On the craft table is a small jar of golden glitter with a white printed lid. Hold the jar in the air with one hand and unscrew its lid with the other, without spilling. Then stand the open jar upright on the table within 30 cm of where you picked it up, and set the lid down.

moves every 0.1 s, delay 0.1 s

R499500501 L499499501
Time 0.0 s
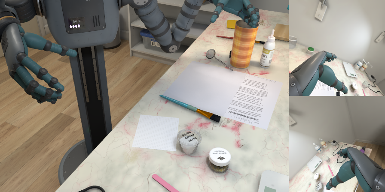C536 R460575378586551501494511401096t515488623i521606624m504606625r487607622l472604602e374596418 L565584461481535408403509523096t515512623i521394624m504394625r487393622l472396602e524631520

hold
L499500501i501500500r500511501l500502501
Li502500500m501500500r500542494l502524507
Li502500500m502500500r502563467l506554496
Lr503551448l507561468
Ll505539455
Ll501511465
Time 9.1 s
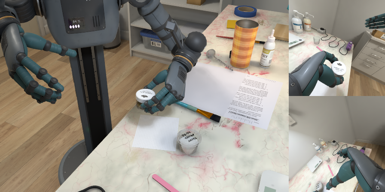C536 R460575378586551501495512401096t515488623i521606624m504606625r487607622l472604602e374595418 L499621413421560487483500599042t515484625i523428626m506426626r490457556l478458551e533629500

Lt501483497
L500500501
hold
L500500501
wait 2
Rm500499500
Ri498500500m500485500r500492501l500499501
Ri496500500m500453485r500462496l502480507
Ri495500500m501445465r502437471l505448498
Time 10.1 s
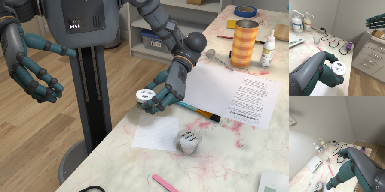C536 R460575378586551501494511401093t515488623i519606624m504586624r487593623l472599605e374595418 L499621413421560487483500599042t515484625i524428626m506426626r490457556l478458551e533629500

Rm502458453r502447450l507438471
Ri498500500m502482464r502474451l505459452
Rr501495473l502486462
Rl500500482
hold
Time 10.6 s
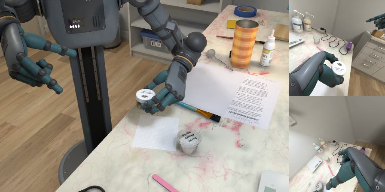C536 R460575378586551501494511401072t515488623i516605624m506543575r490540568l478538562e374595418 L499621413421560487483500599042t515484625i524428626m506426626r490457556l478458551e533629500

Rr500500498l501500498
R502499503501499499500
R505498506503498496500l500501499
R508496508504497494500e500500500
R512495511506496492500e500498499
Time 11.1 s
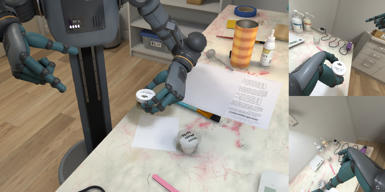C536 R462574380588547506498515401072t515488623i516605624m506543575r490540566l478539559e374596418 L499621413421560487483500599042t515484625i524428626m506426626r490457556l478458551e533629500

R515493515509495490500e500499499
R517491519512493488500e501500499
R518488521515492486500e503498498
R519486523518491484500e502498498
R518483526522491482500e501498499
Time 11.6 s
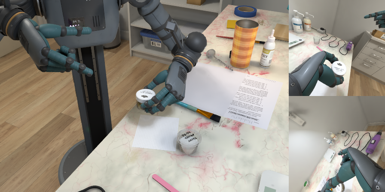C536 R472568390594520526517538409072t515488623i516605624m506543575r490540566l478539559e375594417 L499622413421560487483500599042t515484625i524428626m506426626r490457556l478458551e533629500

R517480527525491481500e502498499
R515476526529490481500e503498498
R513474524533490481500e504498497
R510471520537490480500e502498498
R507469515541490480500e502497498
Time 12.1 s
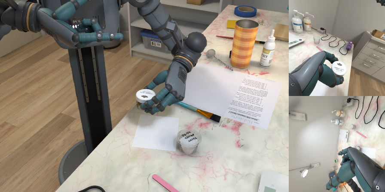C536 R480552404585464538551568448072t515488623i516605624m506543575r490540566l478539559e376593416 L499622413421560487483500599042t515484625i524428626m506426626r490457556l478458551e533629500

R504468508544490481500e502498498
R502469501548490482500e503499498
R500472492551490483500e503499498
R499477483554491484500e505496497
R499483476556491485500e504497497
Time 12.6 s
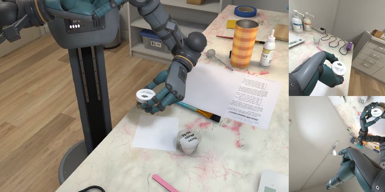C536 R481535400561421492578557525072t515488623i516605624m506543575r490540566l478539559e377591415 L499622413421560487483500599042t515484625i524428626m506426626r490457556l478458551e533629500

R501489472556491486500e507496496
R505493473553491487500
R511496476550491489500
R516500479548491491500
R519507482546492493500e518491492
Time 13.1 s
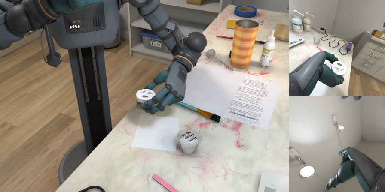C536 R485533382551449430576488564072t515488623i516606624m506543575r490540566l478539559e382586411 L499621413421560487483500599042t515484625i524428626m506426626r490457556l478458551e533629500

R521515485546494495500e519492493
R522522489546495498500e517490494
R522528493545496501500
R522534498543497503500
R520538504542499505500
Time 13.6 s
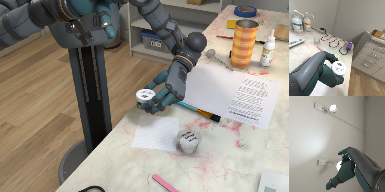C536 R498549376556517419570439536072t515488623i516605624m506543575r490540566l478539559e392580408 L499622413421560487483500599042t515484625i524428626m506426626r490457556l478458551e533629501

R516540509540500508500e514486497
R513540514538501510500e513483497 Le500502498
R509540519535503511500e513484498 Le501504497
R505539522532504512500e513486499 Le501502496
R501535523529504513500e512486500
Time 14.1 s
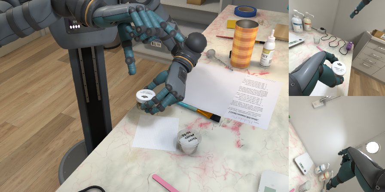C536 R505574385545574450582443489072t515488623i516606624m506543575r490540566l478539559e399572406 L499622413421560487483500599042t515484625i524428626m506426626r490457556l478458551e533629500

R498533525527504514500e512488500 Le500500499
R495528527524504514500e511490500
R494523528520503513500e512487501
R495519528516502513500e513487502
R496514526512500513500e513489502
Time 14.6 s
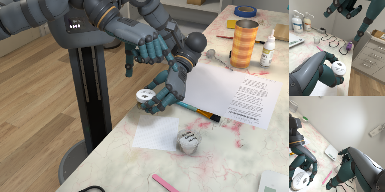C536 R502590400520597485590476465072t515488623i516606624m506543575r490540566l478539559e406565407 L499622413421560487483500599042t515484625i524428626m506426626r490457556l478458551e533629500

R496511524509498512500e512490502
R495508521507498510500e510491502
R495506518505499508500e508492502
R496505515504499506500e507493502
R496503511503499505500
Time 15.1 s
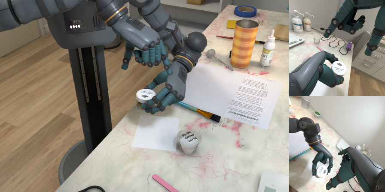C536 R500595412503600498594497465072t515488623i516606624m506543575r490540566l478539559e411560408 L499621413421560487483500599042t515484625i524428626m506426626r490457556l478458551e533629500

R497502507
R498500503501500501500
hold
hold
R499500501
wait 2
R498500502
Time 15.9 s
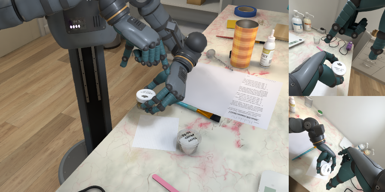C536 R500595413500600500594500465072t515488623i516606624m506543575r490540566l478539559e411559408 L499622413421560487483500599042t515484625i524428626m506426626r490457556l478458551e533629500

hold
hold
hold
R499503501t500506501i500495501
R499506501t500511501i500489501
R499510501t500511501i500489501
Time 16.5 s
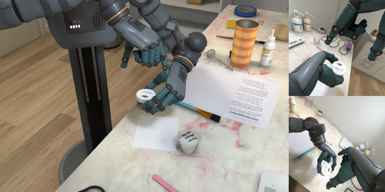C536 R499597414500600500594500465063t515494624i516599625m506543575r490540566l478539559e411560408 L499622413421560487483500599042t515484625i524428626m506426626r490457556l478458551e533629500

R499512501t500512500i500488500
R499514501t500509500
R499515500t500514501i500485501m500500498r500501499l501500499
R498516501t500503500i500497500m500500499r500501500l501500500
R498515501t500508500i500492500
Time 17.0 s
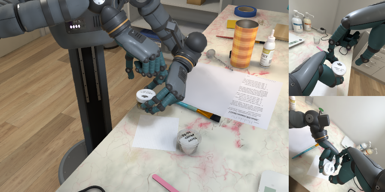C536 R499605414500600500594500466037t515510625i516582626m506543573r490540565l479539559e411565407 L499622413421560487483500599042t515484625i524428626m506426626r490457556l478458551e533629500

R499515501t500499500i500502500m500500501r500500501
R499514500
R499513500t500498500
R498512501
R498511501
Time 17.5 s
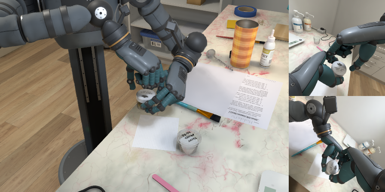C536 R499613414500600500594500466038t515510625i516584626m506543574r490540566l479539559e411569407 L499622413421560487483500599042t515484625i524428626m506426626r490457556l478458551e533629500

R499510501
R499507501
R499505501
hold
R499501500 Lt502484498i499506499m500511497
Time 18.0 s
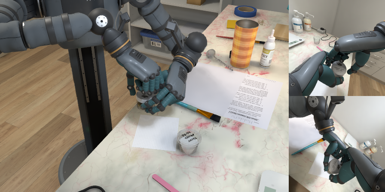C536 R499616414500600500594500465038t515510625i516584626m506543574r490540566l479539559e411571407 L499622413421560487483500599042t515484625i524428626m506426626r490457556l478458551e533629500

hold
hold
Rt500503500i500499500 Lt501478496i499508499m500513496l501500501
Rt500508500i500493500 Lt503462488i498516496m499520492r500500501
Rt500511500i500489500 Lt505447477i497524492m499527488
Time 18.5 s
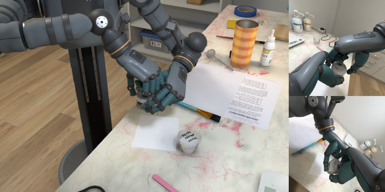C536 R500617414500600500594500465035t515513625i516582626m506543574r490540566l479539559e411571407 L499622413421560487483500599041t516483625i523428626m506427625r490457556l478458551e533629500

Rt500500499i500500499 Li498524492
Rt501514498i501486498m500500499r500500499l500500499 Li498525492m499528487r499500499
Rt503533491i504467491m500500497r500500497l500500497 Lt504452480i498523493m498527489
Rt505549480i507451479 Lt503457484i498520494m498524490r500499499l500500499
Rt505549480m500500497r500500497 Lt502464488i499516496m499521492
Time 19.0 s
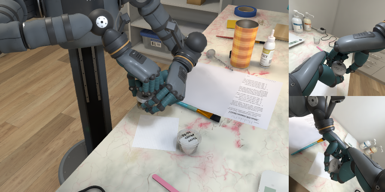C536 R500617413500600500594500465028t516518624i516578625m506543572r490540564l479540557e411571407 L499621413421560486483500599039t517482625i523429625m505427625r490457556l478458551e533629500

Rt505551477i507450476m500500497r500500497l501501498 Lt500470492i499513497m501518494
Rt505550478m500500497l501501498 Lt500475494i499511498m501516495
Rt504548479m500500497r500500497l500501498 Lt499477495i499509498m500514495
Rt504545481i508450480m500500497r500500497l500500498 L498500501t500478495i499508498
Rt503543482i507452482m500500497l500500498 Lt500474494i499510498m499515495
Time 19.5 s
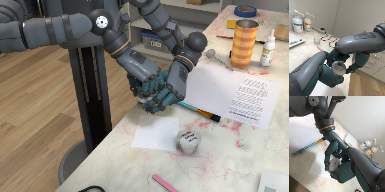C536 R499617414500600501594500465026t516520624i514580624m506543567r490540560l479541554e411571407 L500621413421560486483500599041t516483624i524428625m506426625r490457556l478458551e533629500

R499499500499497500500t503541484i507454484m500500497r500501497l500501498 Lt502465489i499515496m499520493
R499499500500483500500t503540485i507455485m500500497l500501498e496497500 Lt503454483i498521494m499525490
R499499500500468500500t502539485i506455484m500501498 Lt504451480i498523493m499527489
R499498500500461499500t500538486i508455485r500501499
R499499501500459499500t496538486m500501499 Lt501454482i498519494m499524491
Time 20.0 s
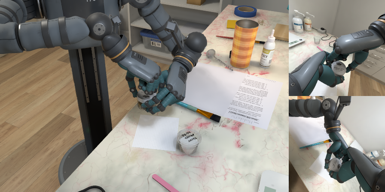C536 R499616413499600500600501504026t522520624i513580624m506544563r490541557l478541552e410573406 L500622413421560486482500598038t520482625i524431625m506428624r490457556l478458551e533630500

R499500501500457499500t494539485i508454483m500501499r499501499e515512502 Lt498458485i498516496m500521493
R499500501500455499500 Lt494463488i498513497m500517495
R499500501499454499500t488537486r499501499 Lt491468491i499510498m501514497
R498501503500453499500t485536486i508456485 Lt488472493i500507499m500512498
R498500505500463500500t483536486i508455484 Lt486476494i500506499m501510498
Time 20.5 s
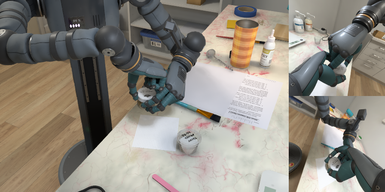C536 R500616412500600501568499573024t526524623i513581625m506545563r489542556l478542551e424577409 L499621413421560484481501598036t523480624i523430625m506428625r490457556l478458551e532629502

R497501506499480500500t484535486i508452483r500501500 Lt486482495i500506499
R496500505i508451481 Lt487484496i500505499m500511497
Rt490537484i508448480 Lt490483496i500507499m500514496
Ri508448479 Lt495478494i500510498m499516495
Lt497489498i500505499m500508498
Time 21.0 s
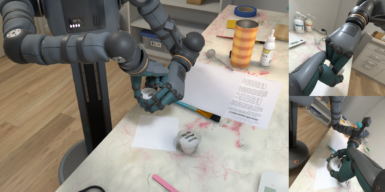C536 R500616413501600502558497582025t519524624i513582625m506545563r490543556l478542551e427578410 L499621413421559483481502598035t517479624i523431625m507427625r490457556l478458551e531629502

Rt491538484 Lt501500500i500499500m499500500
Li500498500m500499500
Lt499500500i500498500m500498500
Rt500539485i504453483 Lt499499500i500499500m500498500
R498501503t504537487i503457485 Lt499500500i501498500m500498500
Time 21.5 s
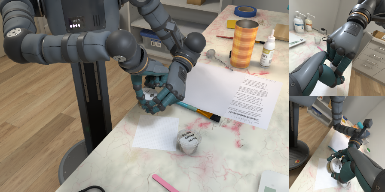C536 R500616413501600502556498583026t505521623i518579625m506545563r490543556l478542551e428577410 L500622413421560485482501598045t518485624i522426625m507424625r490457556l478458551e532629502

Rt507536488i502459486 Lt499505500i501490500m500492500r500500503l500501501
Rt509535489i502461487 Lt498511500i502483500m499485500r500502506l501502505
Rt510535489i502463488 Lt498514500i502480499m499483499r500502504l500502504
Rt513535491i505466490 Lt499510499i502483498m499491499r500502505l501501506
Rt511533491i506468491 Lt500502500i500496499m500500499r500501505
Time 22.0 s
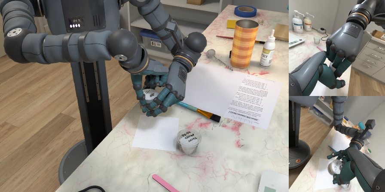C536 R500616413500600501555499584028t505517623i514576625m506545563r490543556l478542551e428577410 L499622413421560486483500599077t515498624i524406625m506406625r490459561l478461555e533629501

Rt510532492i505470492 Lt500498500i499504500m500504500l501500504
Rt509533491 Li499506501m500503501l500500502
Rt510538488i501465488 Lt500498500
Rt510541486i502462486
Rt510543485i501460485
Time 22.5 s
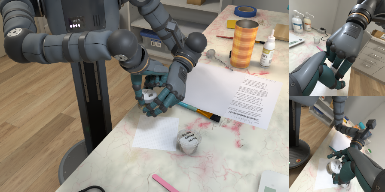C536 R500616413500600501555499584028t509517624i518576625m506545563r490543556l478542551e428577410 L500622413421560487483500599072t515496624i523410625m506410625r490459565l479461559e533629501

R498499501499509500500t511544484i503459484e491496496
R498500500499524500500t508542485i507461486
R496499500500533500500t507540486i502462486
R496499500500535500500
R497500501500535500500t505539487i503463488
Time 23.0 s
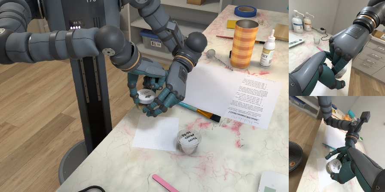C536 R499616413500600499585501553027t511518624i526576626m506545563r490543556l478542551e416576407 L499621413421560487483500599071t515496624i523410625m506410625r490459565l479461559e533630500

R498500501501535500500t510544484i495458483
R498499500501535499500t514549479i497453478
R497499500500536500500t510547481i508454481
R497499501500536500500t504541485i507459485e495479501
R497499501500535500500t501536487i505459486
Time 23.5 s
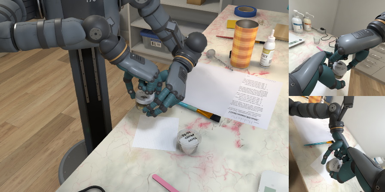C536 R498616413500600500599500489027t520520624i513579625m506545563r490543556l478542551e408567407 L500621413421560487483500599071t515496624i523410625m506410625r490459565l479461559e533629500

R498499500500526499500i507460487
R499500500500512499500t499535488i507461488
hold
Rt499534489i504462488
Rt508543482i489454479
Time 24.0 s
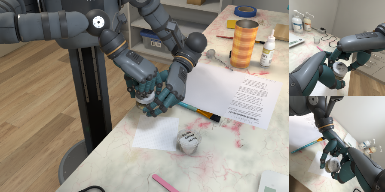C536 R498616413500600500594500466023t507522623i534575625m506545563r490543556l478542551e408565407 L500622413421560487483500599071t515496624i523410625m506410625r490459565l479461559e533629500

Rt517546479i488452475
Rt518547478i497449474
Rt515546480i504448477 L498499501
Rt507543481i506449480
Rt501539483
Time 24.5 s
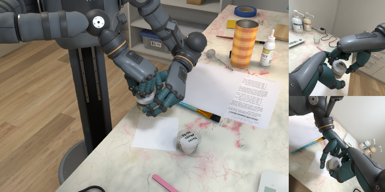C536 R498616413500600500594500466025t525524623i513582624m506545563r490543556l478542551e408565407 L499621413421560487483500599071t515496624i523410625m506410625r490459565l479461559e533629500

Rt496536485i508452484
Rt495534487i508454486
Rt494532488i507456487 L499500501t500496500i500504500m500503500
Rt495532489i507456488 L501500501t500490500i500510500m500509500
Ri507454486 L503500501t500487500i500513500m500512500
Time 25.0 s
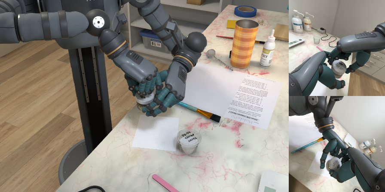C536 R498616413500600500594500466026t519522624i517582625m506545563r490543556l478542551e408565407 L500622413421560487483500599063t515492624i523414625m506413625r490459565l479461559e533629500

Rt500537486i504451482 Lt500488500i500512500m500512500
Rt503541484i504450481 L500500501t500489500i500511500m500512500
Rt504540484i506453482 Lt500497500i500502500m500501499
Rt504538485i506454483 Lt502477495i499511498m500509497r500500498l500500498
Rt503537486i505456485 Lt504458485i498520495m499518493r500500497
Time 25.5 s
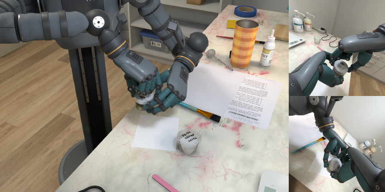C536 R498616413500600500594500466027t516521624i513580625m506545563r490543556l478542551e408565407 L500622413421560487483500599043t515482624i524423626m506423625r490459565l479461559e533629500

Lt505453480i497525493m499523491l501500497
Rt502536487i506457486 Lt506452478i497528492m499526490r500500497
Ri503456485 Lt506451477i498529491m500527490r500500497l501499498
Rt502538485i503453483 Ll501499498
R499499501500500500500 L499499501500500500500t504455481i498527493m500524492r500500497l500500498
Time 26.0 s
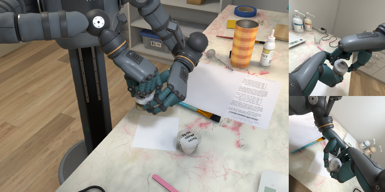C536 R498616413500600500594500466027t517521624i514580625m506545563r490543556l478542551e408565407 L500622413421560486483500599040t515480624i524424625m507425625r490459561l479460555e533629501

Rt502538486i507455484 L499499501t504462486i497523494m499521493l500500498
Lt503470491i497518497m499516496r500499497l500500498
Lt502474493i498515497m499514497l500499498
Lt502481496i498512498m499511498r499499498l500499498
Rt501537486i507455485 Lt502483496r499499498
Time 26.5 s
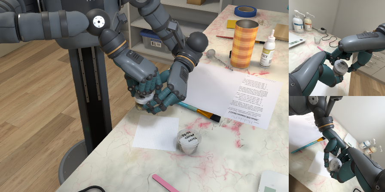C536 R498616413500600500594500466027t517521624i514580625m506545563r490543556l478542551e409565407 L500622413421560486483500599042t515481624i524424626m506424626r490459557l479459552e533629501

Lt502482496l500499499
Rt500536487 Lt503473493i499517497m500515496r500499499
Rt501537486i506455484 Lt503464488i498521495m500518494r500499500
Lt503463488m499519494
Lt504458484i498524493m499521492
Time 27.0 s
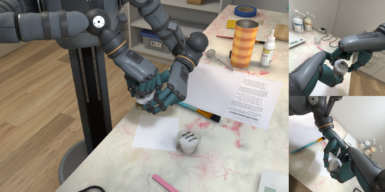C536 R498616413500600500594500466027t516521624i515580625m506545563r490543556l478542551e409565407 L501622413421560486483500599041t516481624i524425626m506425625r490457556l478458551e533629501

R498500501500498500500t501538485i507454483 Lt504454481i498526492m499523491
R498500500500491500500 Lt504459484i498524493m500521492
R498500500500485500500 Lt504454480i497526492m499523491
R498499500500480500500t500537486i508455485 Lt505450476i497528491m499525490
R499500500500477500500 Lt504450477m499524491
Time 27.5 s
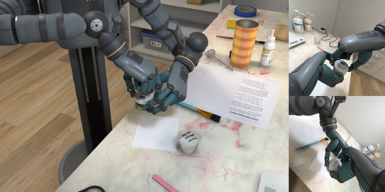C536 R497616413500600500599500485026t520521624i513580625m506545563r490543556l478542551e407567407 L500622413421560486483500598040t517481625i524425625m505427624r490457556l478458551e533629501

R499500500500474500500t495536487 Lt503450477m500523492
R499500501500472499500 Lt501452478i497526492m500520493
R499500502500471499500t490536487 Lt499454481i497523494m500517495
R499500502500473500500 Lt497458484i498520495m500515496
R499500501500483500500t490536486 Lt496461486i499519495m501514496
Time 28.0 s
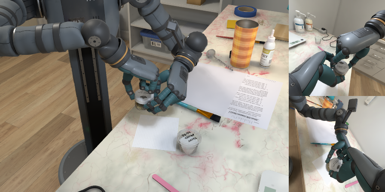C536 R498616412500600500595500532027t516521624i513580625m506545563r490543556l478542551e410573406 L500622413421560485482500598040t517481625i523425625m505426625r490457556l478458551e533629501

R499500500 Lt499464487
Rt500536487 Lt501466489i498519496
Lt503465488i498521495m499519494
Lt502473493i498516497m499515496
Lt500492499i499505499m500505499
